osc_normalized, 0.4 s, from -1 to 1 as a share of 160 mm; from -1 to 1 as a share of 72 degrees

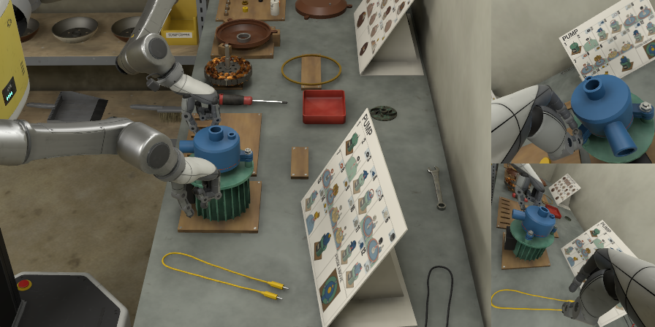R 582 -328 226, 0 0 -100, 71 70 0, 9, tips 16 32 134, 17 69 136, 7 47 81, -11 44 71. L 556 16 173, 2 -12 -99, -99 -16 0, 2, tips 17 -38 133, 17 -65 134, 7 -47 75, -11 -44 66. Base. Camera 799 -1568 1246, -7 80 -59, 100 6 -4

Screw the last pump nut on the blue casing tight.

[0.000, -0.005, -0.002, 0.000, 0.000, 0.000, 0.82, 0.000, 0.000, 0.000, 0.000, 0.000, 0.000, 0.000, 0.000, 0.000, 0.000, 0.000, 0.000, -0.005, -0.004, -0.001, -0.001, 0.000, 0.577, 1.00, 0.000, -0.030, -0.004, 0.006, 0.025, -0.005, 0.001, 0.000, 0.020, 0.000, -0.003, 0.019, 0.000, 0.000, 0.000]
